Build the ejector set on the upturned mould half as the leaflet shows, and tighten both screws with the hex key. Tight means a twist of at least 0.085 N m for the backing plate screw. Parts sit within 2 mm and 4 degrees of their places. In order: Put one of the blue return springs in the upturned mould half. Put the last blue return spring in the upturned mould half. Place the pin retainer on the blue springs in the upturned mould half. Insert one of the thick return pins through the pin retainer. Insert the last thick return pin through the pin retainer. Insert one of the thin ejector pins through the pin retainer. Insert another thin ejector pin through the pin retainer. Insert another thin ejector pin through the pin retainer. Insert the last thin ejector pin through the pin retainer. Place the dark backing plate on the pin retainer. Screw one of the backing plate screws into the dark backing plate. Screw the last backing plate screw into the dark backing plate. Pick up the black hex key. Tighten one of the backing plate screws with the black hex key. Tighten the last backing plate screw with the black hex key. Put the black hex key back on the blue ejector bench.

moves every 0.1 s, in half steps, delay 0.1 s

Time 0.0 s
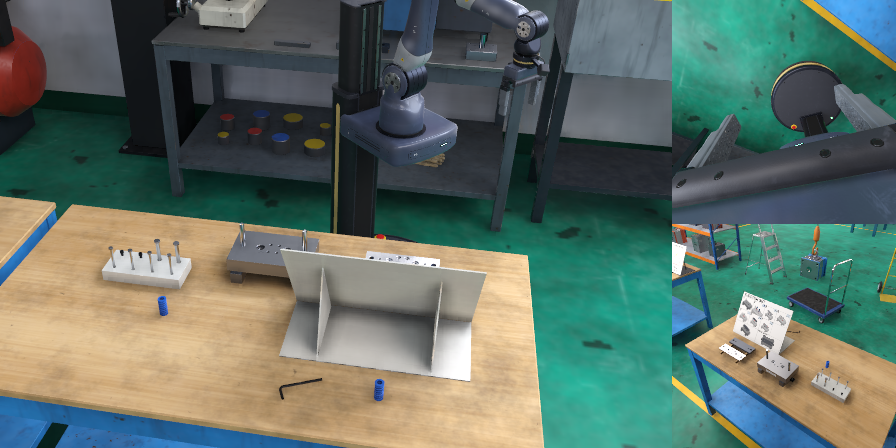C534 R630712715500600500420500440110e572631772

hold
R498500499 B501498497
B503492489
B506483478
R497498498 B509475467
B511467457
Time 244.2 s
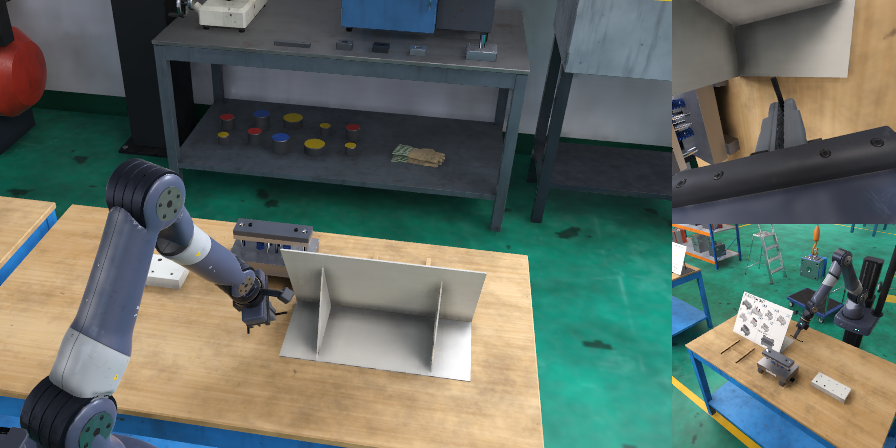C534 R468766561528582550509550414005e428647492

R486452586549522491500
R505450585552524490500
R526448584553528491500
R544448580556532490500
R560446577559532489500
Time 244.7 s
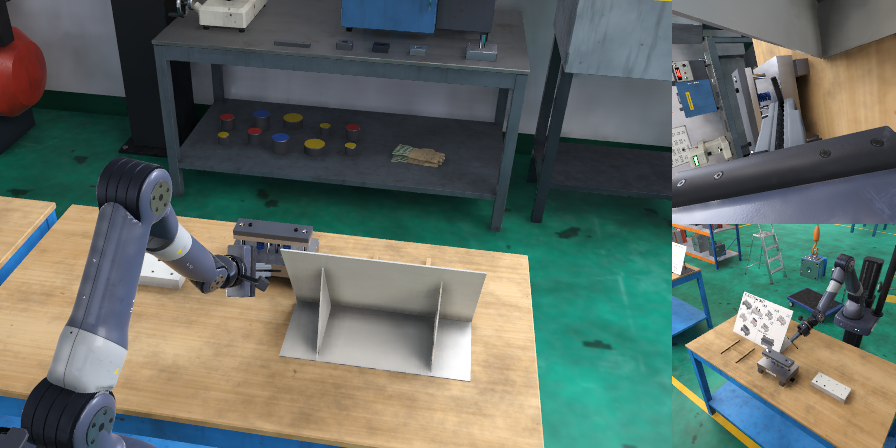C534 R468751588551545573498586449005e422655504

R569448573560532488500
R566458562552524490500
R559470554541514493500
R552482546528506495500
R543492538516498495500
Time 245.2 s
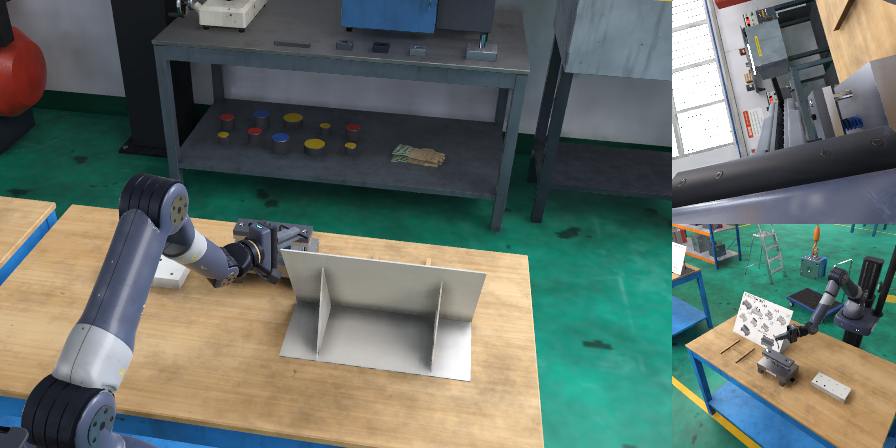C534 R483741605569507572498600492005e426668515

R535498531508494498500
R529502526503492499500
R515502513
hold
hold
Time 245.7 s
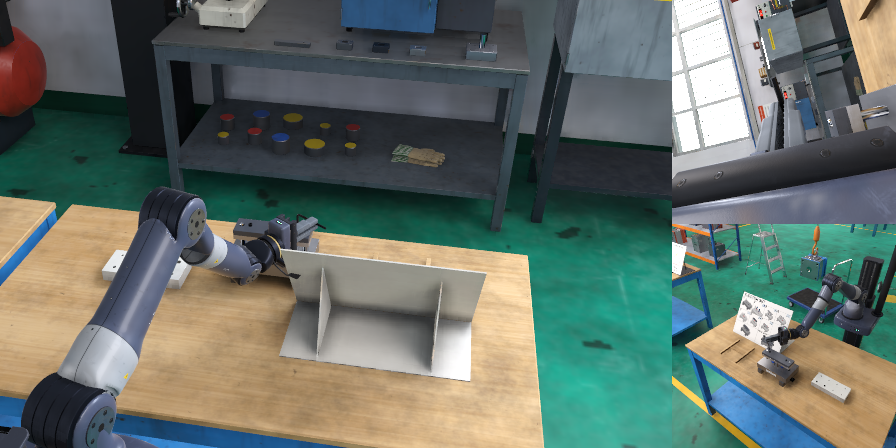C534 R492740613566500575500600500005e432676518

hold
hold
R501498498
R502498497
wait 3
R495506497501498498500
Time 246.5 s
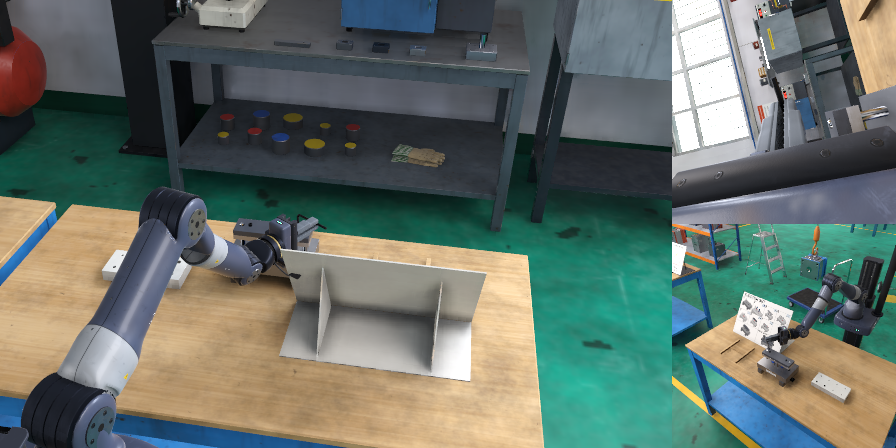C534 R492740613566500575500600500005e432676518

R490510497
R493506496
hold
hold
hold
R498500499
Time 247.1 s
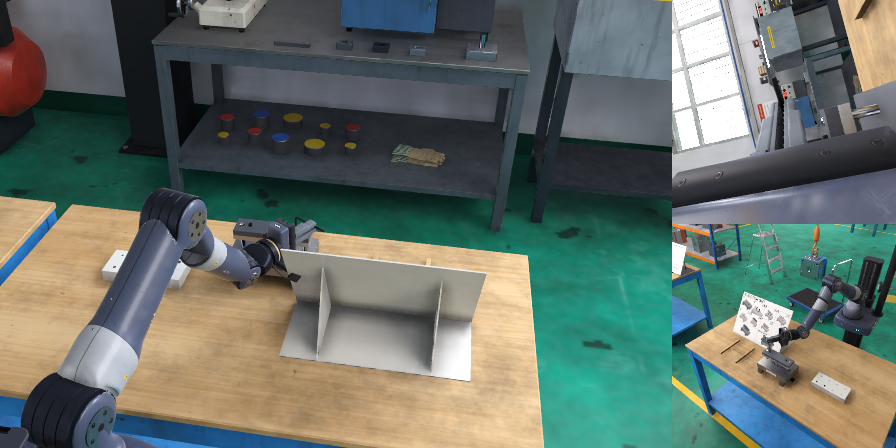C534 R491742613566500576501600500005e432677519

R498504499502500501500
R498506499
R499504497500502500500
R497504496500508500500
R494502494500516500500
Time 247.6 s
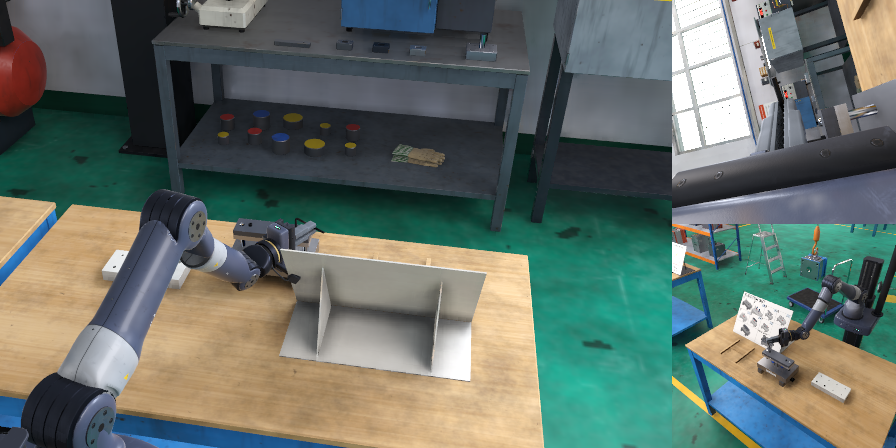C534 R491743612568499574500600501005e431678520

R492498491500522500500
R488498489500526500500
R486498488500532500500
R485498489500536500500
R483498490500538500500
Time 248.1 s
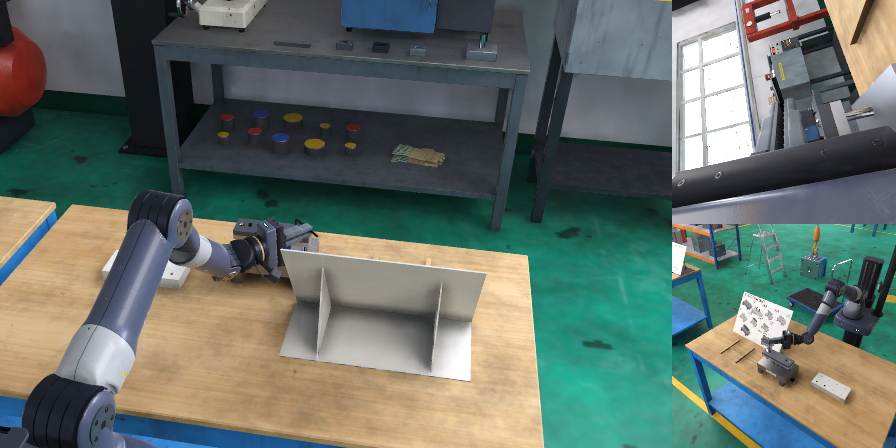C534 R488743610585499552501600500005e423682524

R483498490502538501500
R482498492502538501500
R482498492500536500500
R481498494500534500500
R484498496502530501500
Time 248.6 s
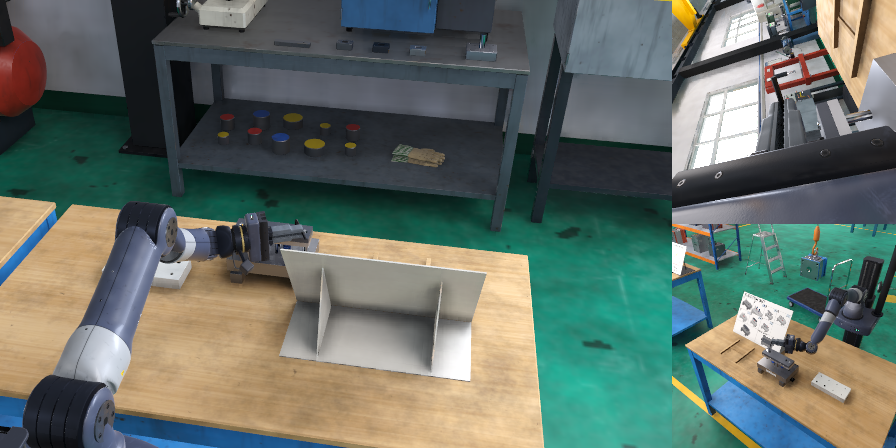C534 R484743608598499519501600500005e415693530

R485498498502524501500
R487498499500518500500
R489500499500508500500
hold
hold
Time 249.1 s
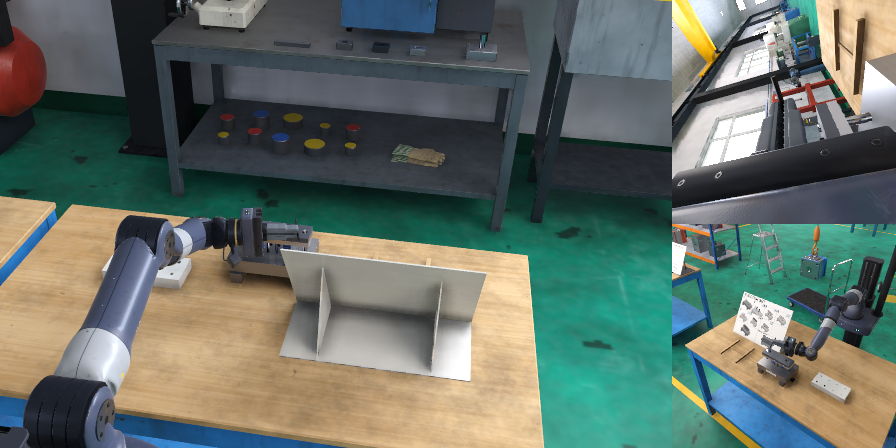C534 R482743607600499505501600500005e413700533

R496498500
R497498501500496500500
R500500500500494500500
R500498500502492501500
R498486503502490501500
R491474508500482500500
R476470523502456501500
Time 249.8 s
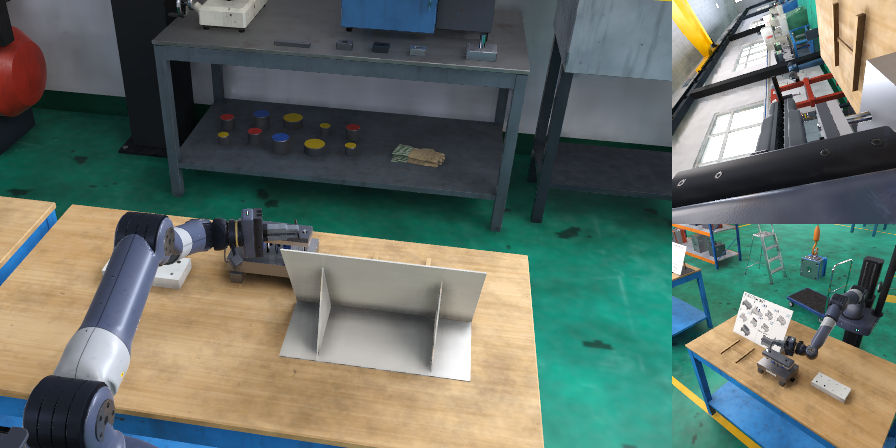C534 R482743608599500511500600499005e413694531

R459472536504428500500
R445478540502416501500
R448492535498416503500
R450492532498422503500
R455496523499430502500
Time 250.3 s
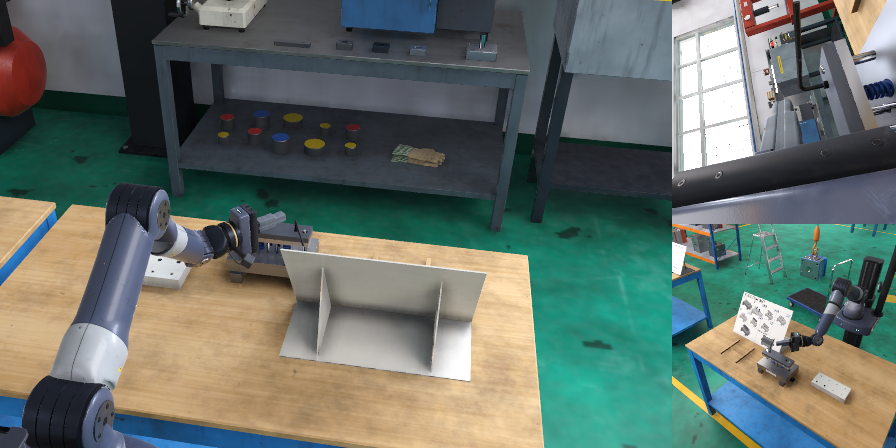C534 R470737618571501571500600499000e418673520

R467508514499452502500
R484518505499476502500
R493514501499488502500
hold
hold
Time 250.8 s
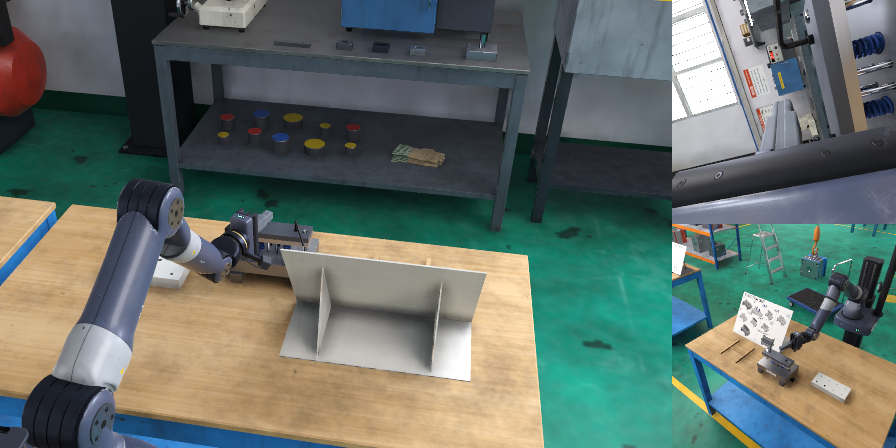C534 R464740621546502589499600498000e423672519

hold
hold
hold
R501496498
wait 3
R510500490501516498514
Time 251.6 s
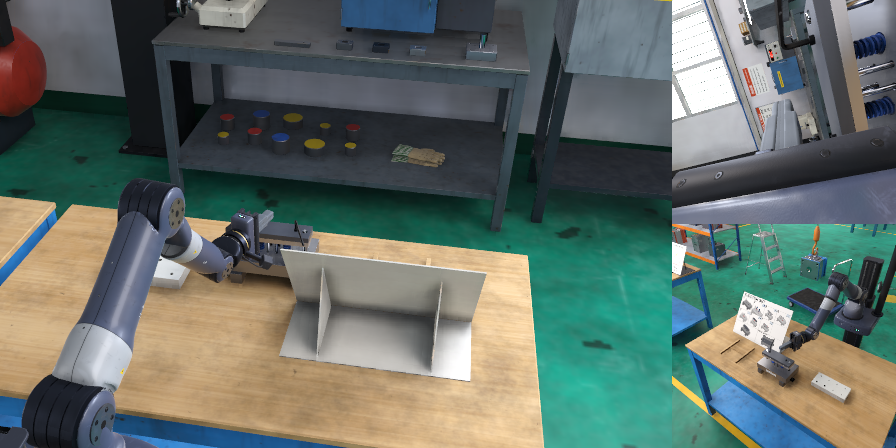C534 R465740621546502589499600498000e423672519

R522502481501532498511
R533506470501550498500
R541508459503564499509
R543512453501568498500
R540512454501566498505
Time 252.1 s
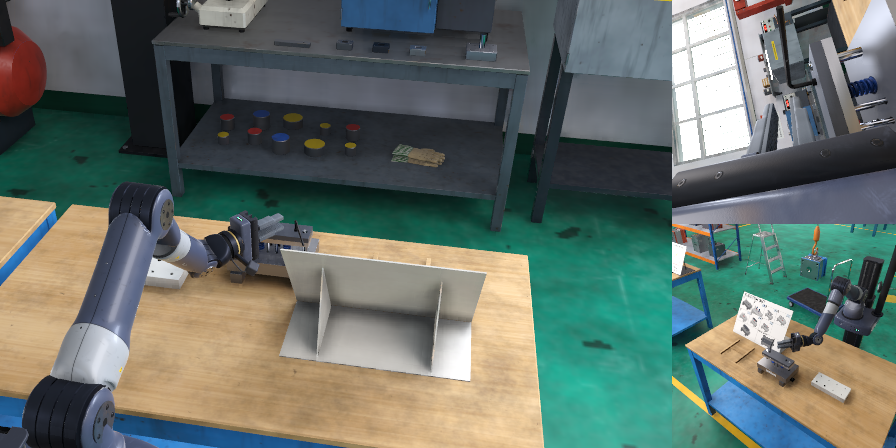C534 R474742612582500557500600500018e416678524

R531510462501554498500
R521506471500538500500
R511502481500520500500
hold
hold
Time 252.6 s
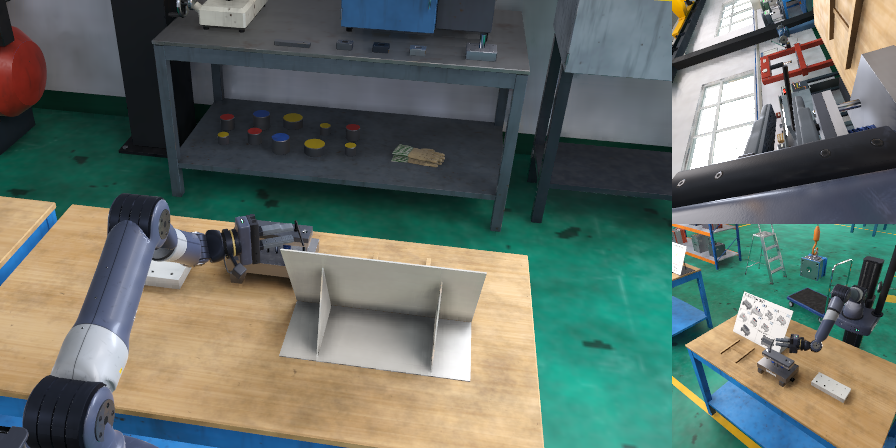C534 R479744606595500531500600500022e414685528

hold
R505502498511506501500
R508506498519512504500
R510508499519510504500
R512504500515508502500
R514500499509504500500
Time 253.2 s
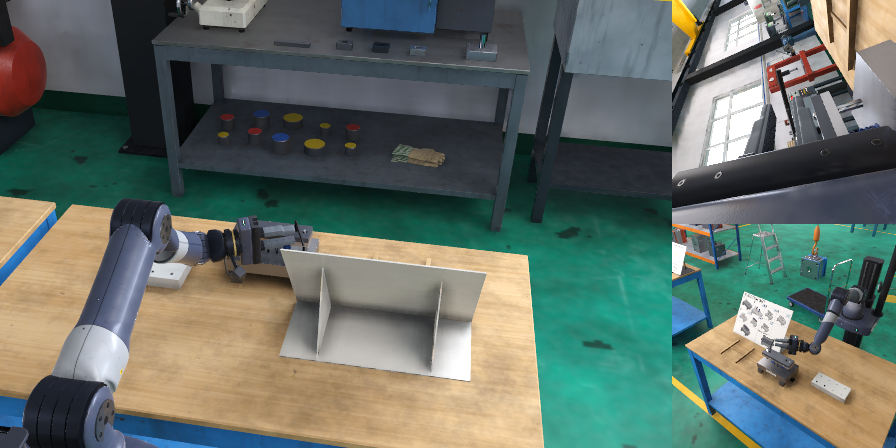C534 R481745606597498525499599512022e414690530

R513500501
R515498502502500501500
R514498503
R509498500
hold
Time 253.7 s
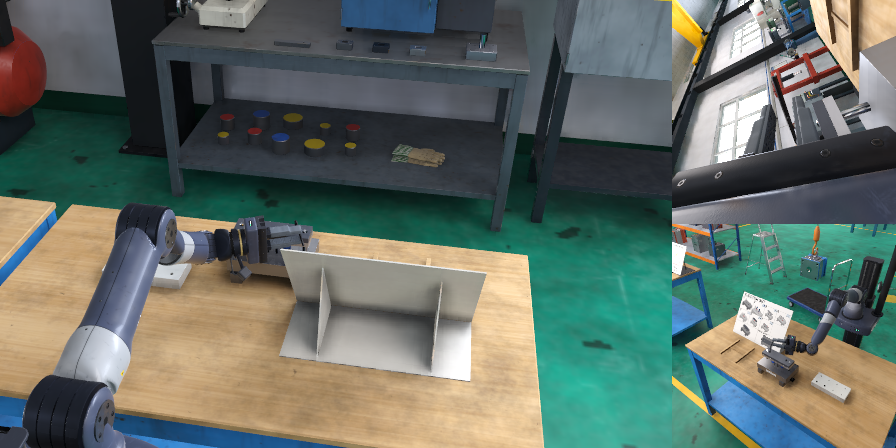C534 R484745607597498523498599515022e416691530

hold
R499498497500500500478
hold
hold
R501498498
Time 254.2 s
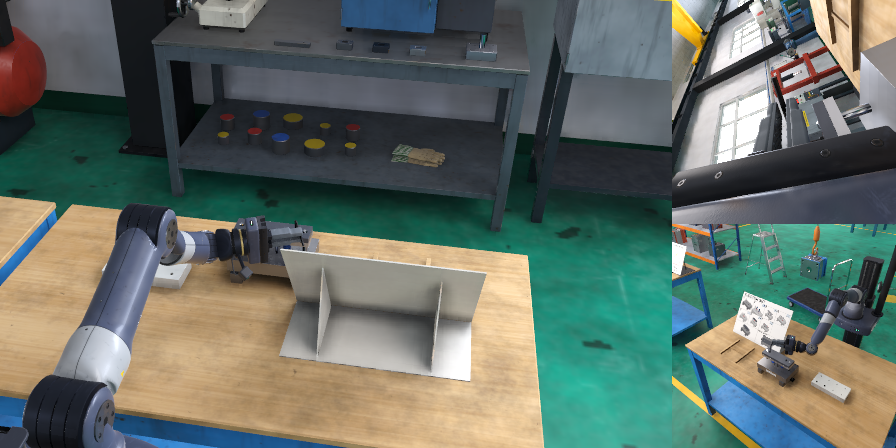C534 R484745607597498523498599514006e416691530

hold
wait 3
R500494500496500500500
R502490501489500499500
R501488503487500499500
R501486503486500501500
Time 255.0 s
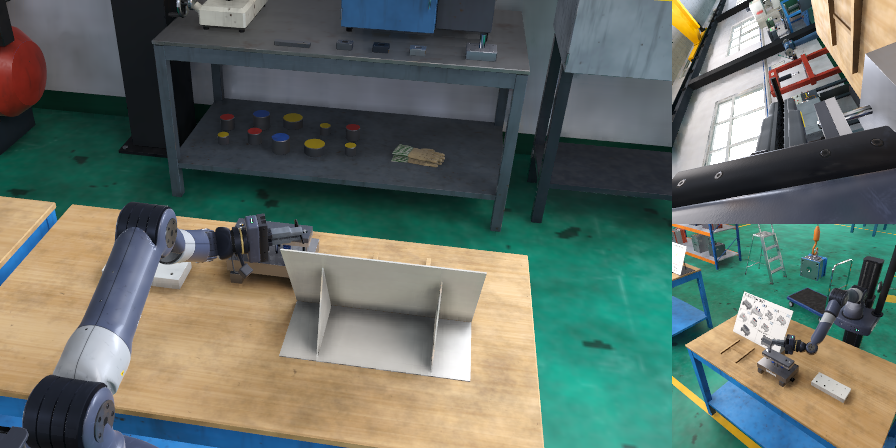C534 R485744608597500523499600507005e416690529

R499482502488500500500
R499482502491498500500
R494484503494490499500
R485482510497478501500
R470486524500456500500
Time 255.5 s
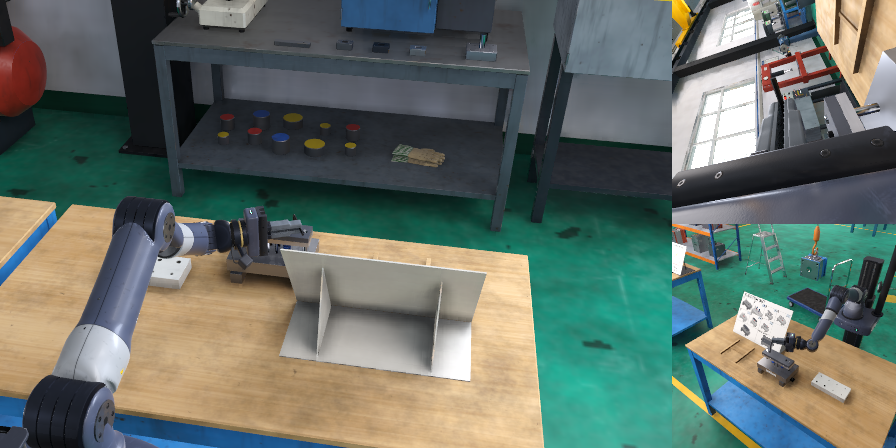C534 R483739610595502531499600499005e415684527

R454492536502434501500
R444498538502424501500
R441498536499424502500
R446502531499432502500
R455504523499444502500
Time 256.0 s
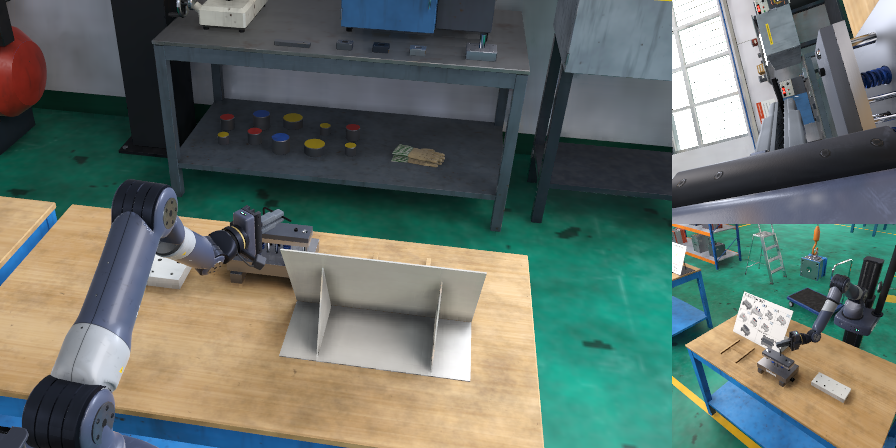C534 R470738619562501578499600499005e419673521

R472510514500464500500
R486512504500484500500
R496508500
hold
R501498498
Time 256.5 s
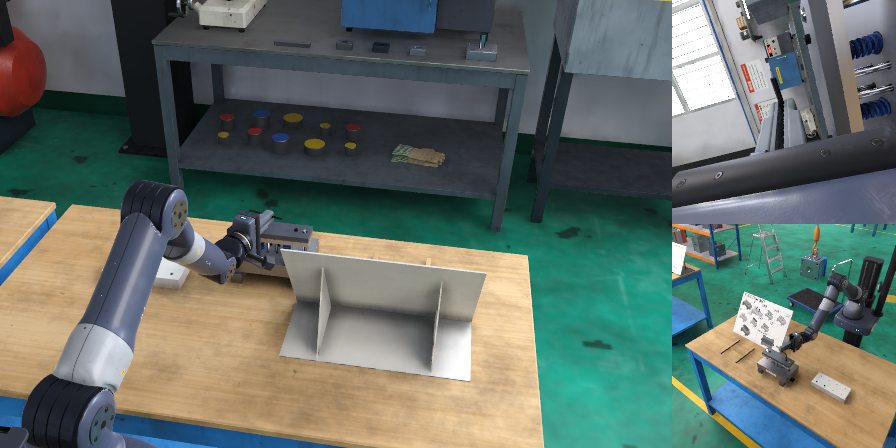C534 R465741621543502590499600498005e424673519

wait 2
R499504497501498498500
R499508497
R499510497502498501500
R499508497502500501500
R499506493500506500500
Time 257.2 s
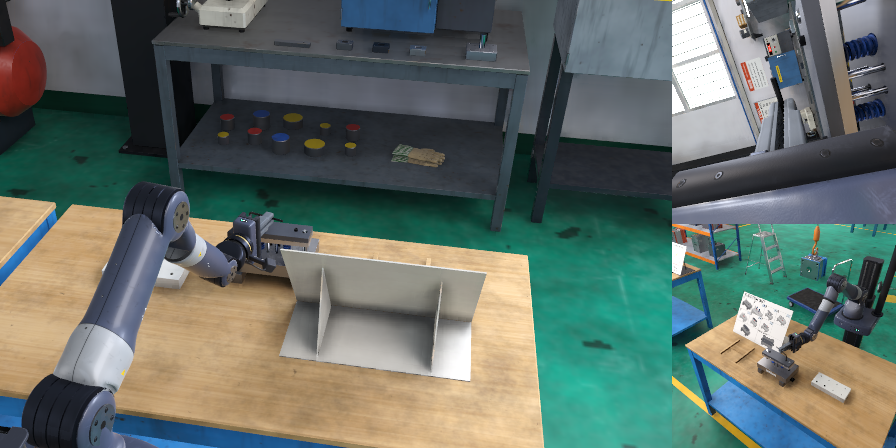C534 R464743621542501591499600499005e424674520

R496502491498514499500
R495498488500524500500
R493498487500530500500
R492498486500532500500
R491498483500536500500
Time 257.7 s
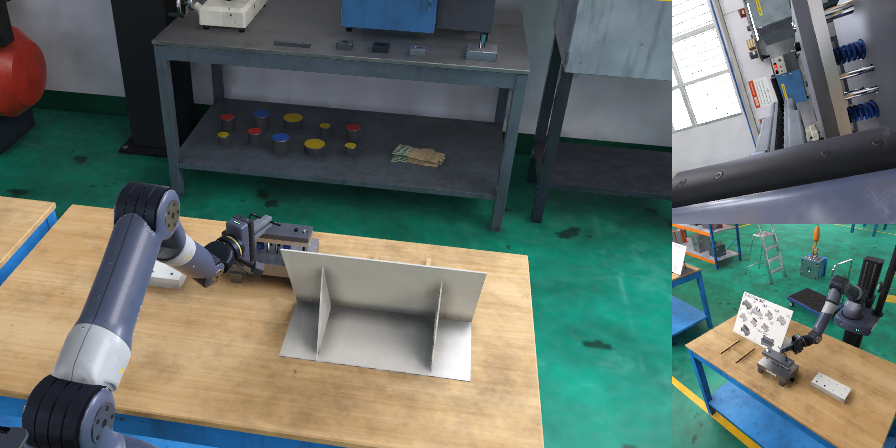C534 R463743619559501581499600499005e417676522

R488498484500540500500
R487498483500540500500
R486498485500538500500
R486498485500538500500
R485498487502536501500
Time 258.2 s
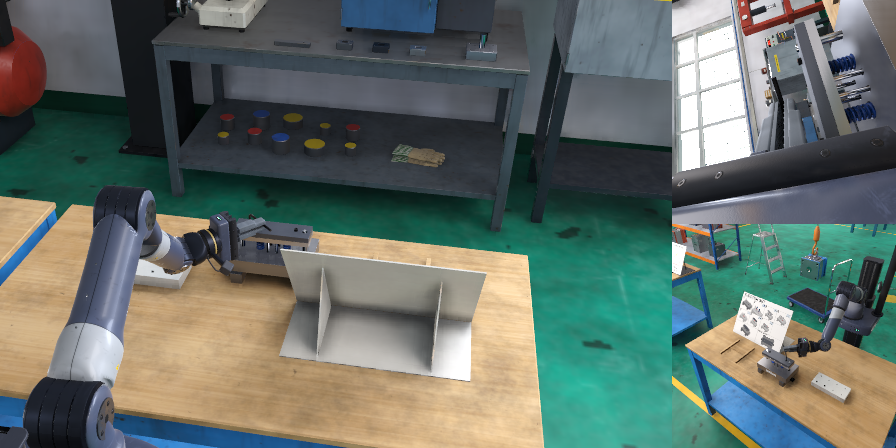C534 R460743615585501553499600499005e405682527

R485498489502532501500
R486498492500526500500
R488498493500520500500
R491498495500512500500
hold
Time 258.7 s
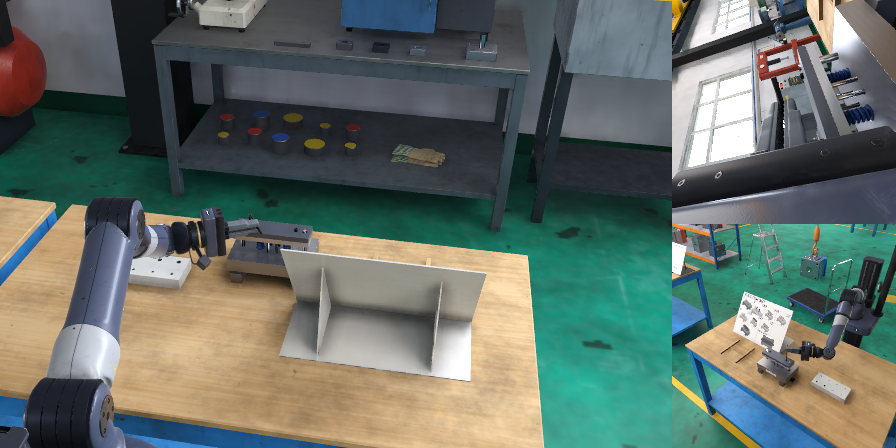C534 R457744613595501530499600500005e401689530

hold
R499498497500496500500
R501498498500492500500
R504498500500490500500
R504498500500490500500
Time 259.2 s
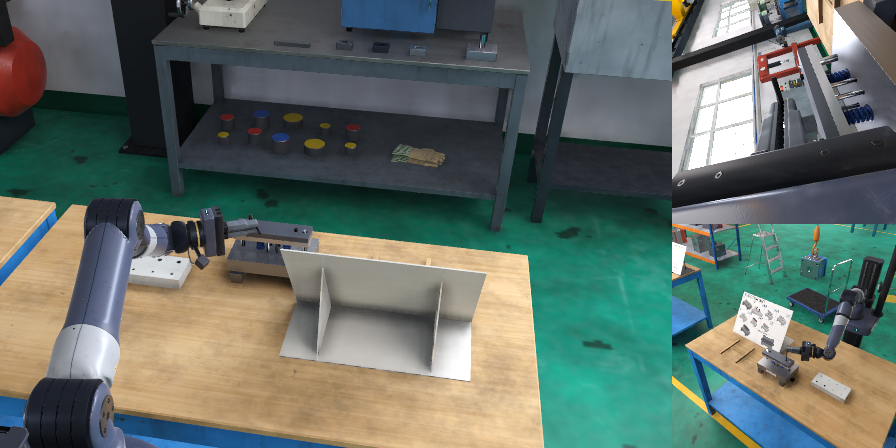C534 R458744613594502533499600500005e402687530

R503496499
R503494499
R501488498
R501482498
R501478498
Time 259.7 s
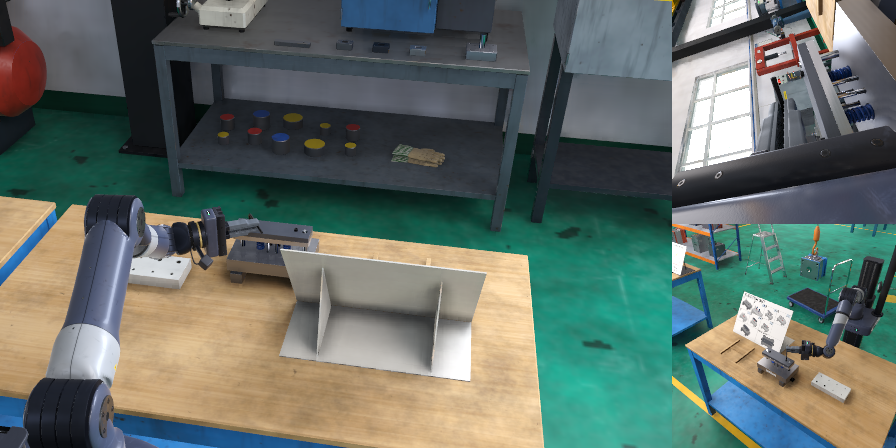C534 R458743614593502536499600499005e402686529

R501476498
R502484497
hold
R501498498
hold
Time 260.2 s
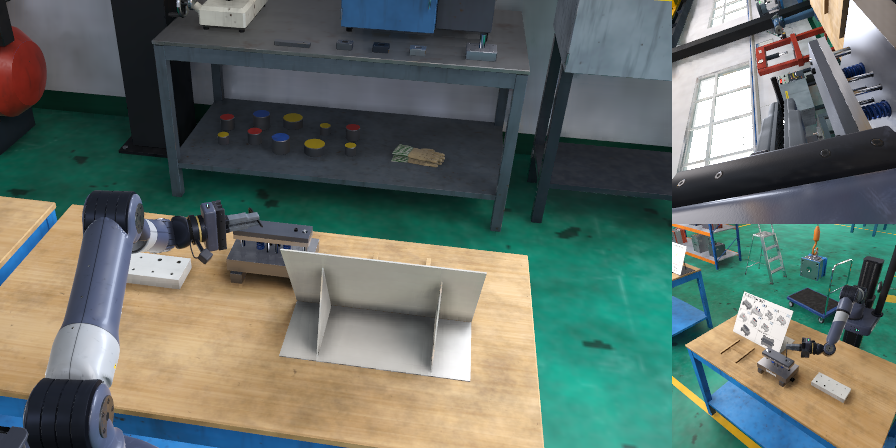C534 R458739614593502536499600499005e402683528

R500498496498498499500
R496494482488488500500
R494488462477478501500
R490484440466464504500
R488484420457456508500
R489488409456454509500
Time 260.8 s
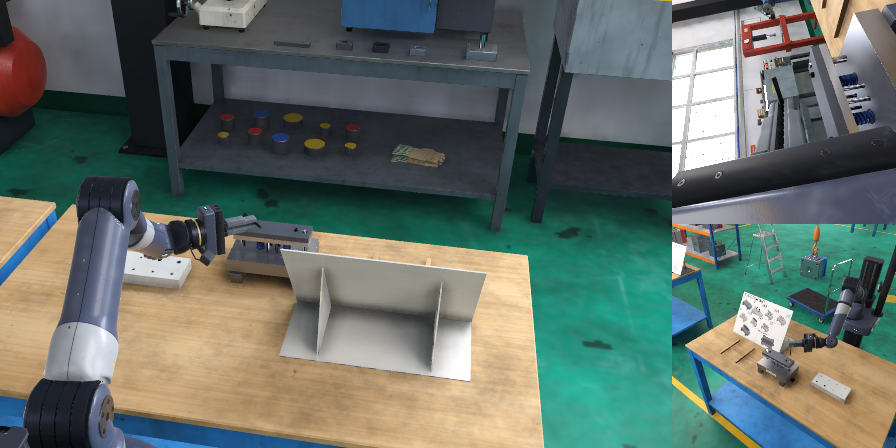C534 R456736604584512554500598479005e405662515

R494496405457456510500
R502508407460460514500
R511516412463464513500
R522528412463470513500
R531536416463474513500
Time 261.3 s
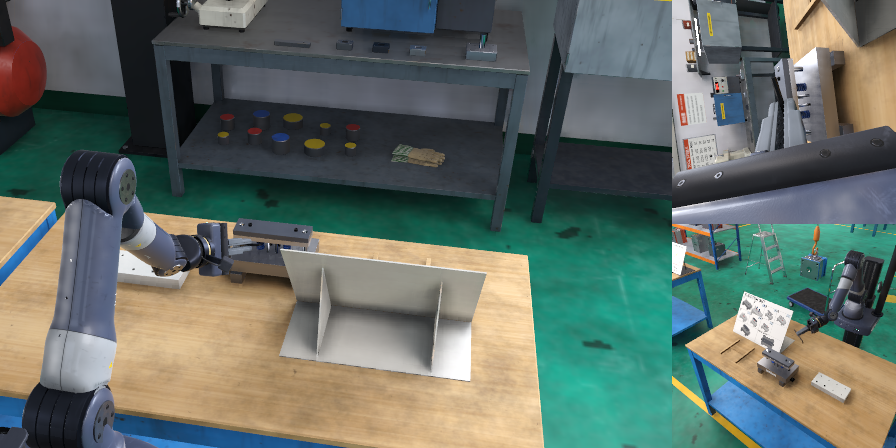C534 R456738579556543571506583445005e413642490

R542546418460478514500
R549554422460480514500
R553560422459482516500
R555562419457484515500
R554560420457482515500
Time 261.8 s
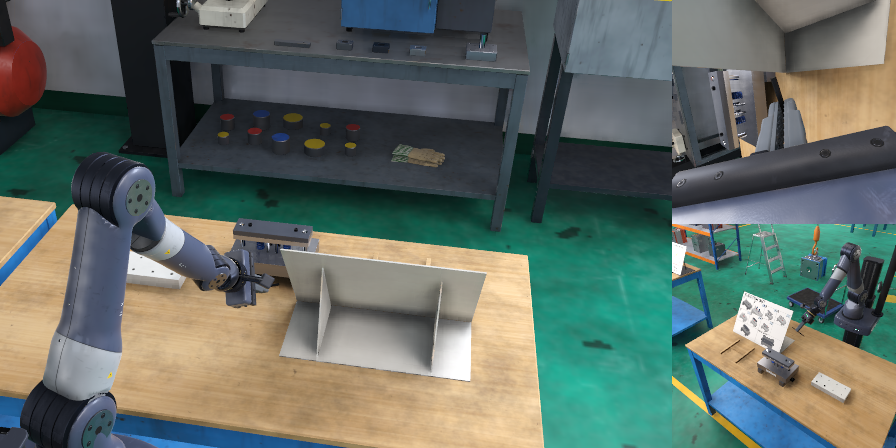C534 R467751560537572559509561421005e421640482

R556562417454482516500
R555560414452482516500
R554558416451484514500
R553554418451484514500
R548550426454486513500
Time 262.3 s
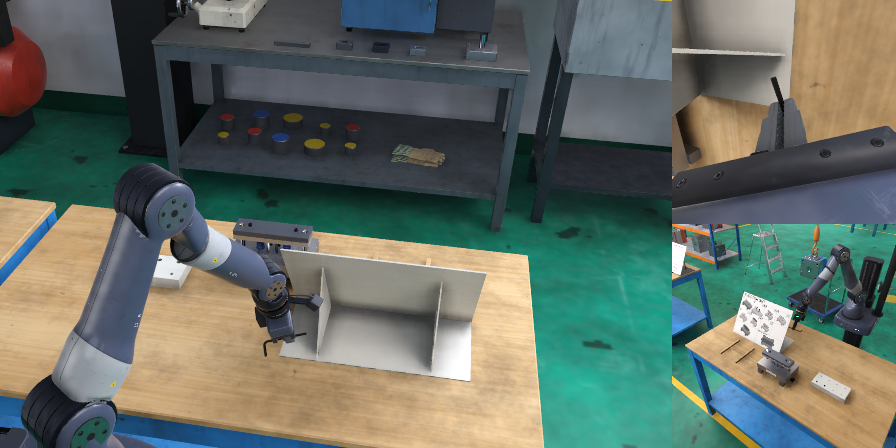C534 R482767537517595527519524405005e436646483

R532546451468490507500
R517546473482494504500
R506540490
R499534497
R497526501500500500500
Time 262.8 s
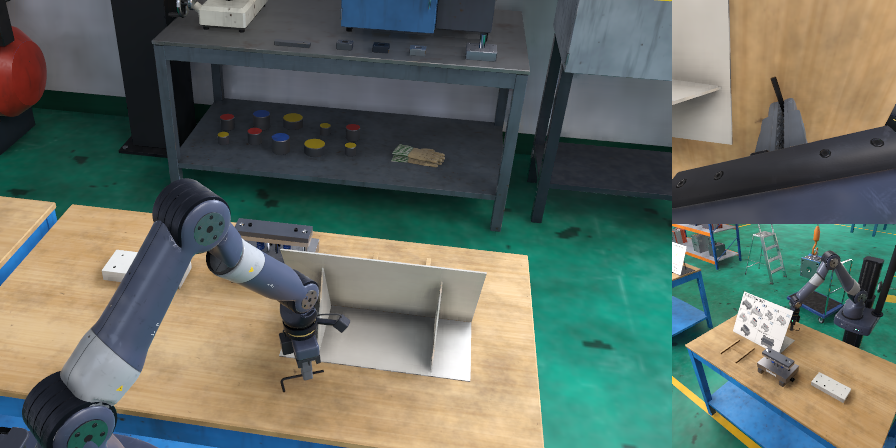C534 R490781525509600503526501403005e448656489

R497518501
R500508500
hold
hold
hold
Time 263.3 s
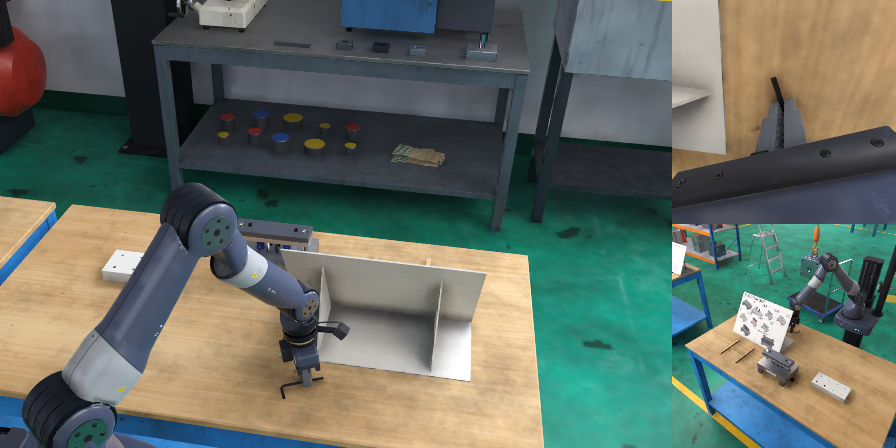C534 R490784525509600503526501403005e449658490

R498500499500500500515
hold
hold
hold
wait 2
R499482497500500500510
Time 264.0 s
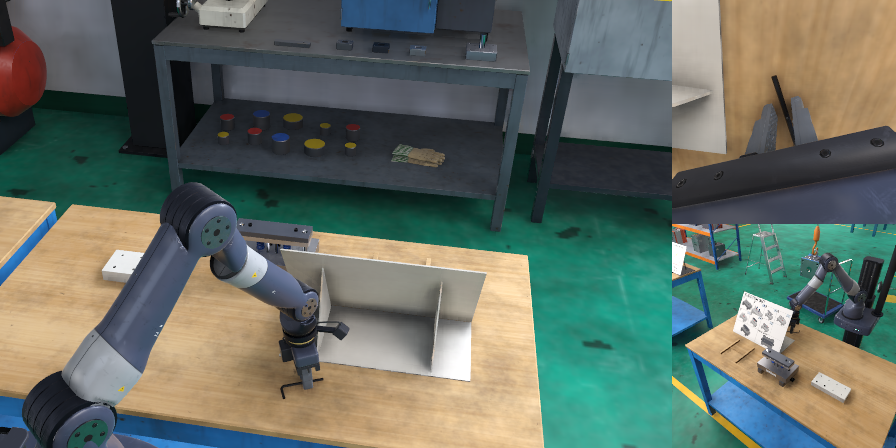C534 R490784525508600503526501403020e449658490

R497460496500500500527
R491440488
R482426479500500500532
R471420465
R464424454500500500527
